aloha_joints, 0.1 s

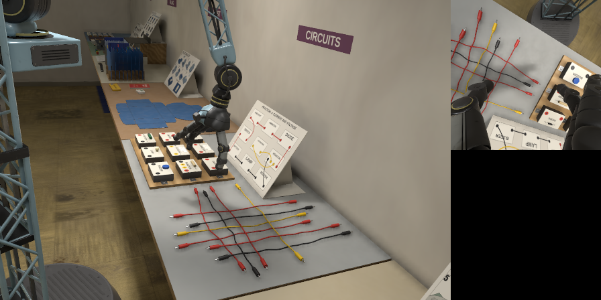R joints 47 56 0 107 -6 30 -128, 429 -418 197, -18 12 -98, 7 99 11, 129, tips 0 -78 176, 30 120 161, 0 75 178, -30 120 161. Torso joints 808. Base. Camera -431 -1201 712, 72 58 -39, 65 -75 8
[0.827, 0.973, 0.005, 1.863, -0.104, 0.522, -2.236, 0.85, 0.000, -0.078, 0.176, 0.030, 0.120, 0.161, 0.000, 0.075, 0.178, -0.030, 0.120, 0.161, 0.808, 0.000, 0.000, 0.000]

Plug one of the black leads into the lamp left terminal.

[0.826, 1.103, -0.038, 1.684, -0.110, 0.736, -2.207, 0.76, 0.000, -0.072, 0.176, 0.030, 0.124, 0.157, 0.000, 0.065, 0.178, -0.030, 0.124, 0.157, 0.808, 0.000, 0.000, 0.000]
